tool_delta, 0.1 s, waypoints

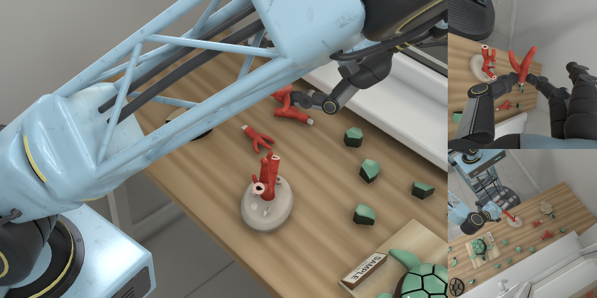R 118 614 766, -72 68 17, -54 -69 48, 13, tips 0 -20 175, 30 94 176, 0 16 177, -30 95 176. Base. Camera 945, 1 71 71, 100 -1 0

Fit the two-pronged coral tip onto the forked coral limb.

R550482509475507524488t500525488i500500500m500460476r500499500 B500500500
